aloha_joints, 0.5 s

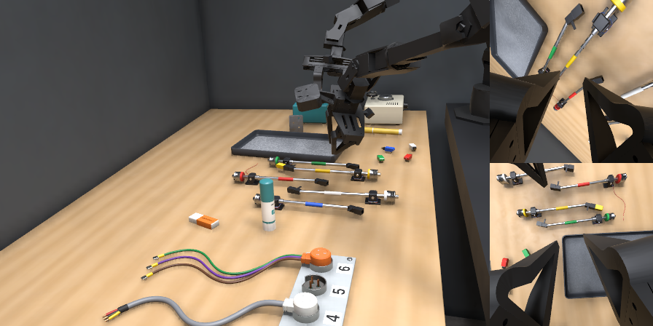R joints 27 19 91 31 54 97, 471 -169 148, 10 51 -85, 99 5 14, 33. L joints 54 39 69 -8 44 80, 438 -21 90, 36 -34 -87, -29 85 -45, 31. Camera 291 922 423, 33 -88 -36, -94 -32 -8
[0.946, 0.674, 1.202, -0.137, 0.759, 1.402, 0.47, 0.466, 0.336, 1.581, 0.540, 0.940, 1.689, 0.50]

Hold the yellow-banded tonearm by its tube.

[0.979, 0.830, 0.999, -0.293, 0.853, 1.166, 0.42, 0.447, 0.472, 1.433, 0.627, 1.020, 1.391, 0.45]
